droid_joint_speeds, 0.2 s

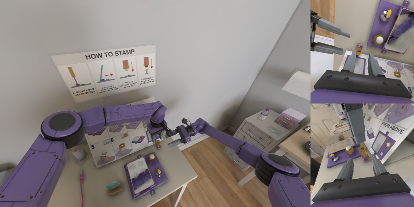R joints 65 38 94 65 126 80 -123, 546 -84 858, -19 90 -38, 98 20 -2, 54. L joints 100 9 69 75 80 89 -115, 530 -13 902, -1 0 -100, -48 88 0, 36. Torso joints 736. Base. Camera 137 -1 1465, 78 -1 -62, -1 -100 0

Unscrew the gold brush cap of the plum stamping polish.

[-0.06, -0.14, -0.01, -0.21, -0.01, 0.07, -0.17, 0.43, -0.08, -0.19, -0.01, -0.23, 0.00, -0.01, -0.08, 0.61, 0.000, 0.000, 0.000, 0.00]
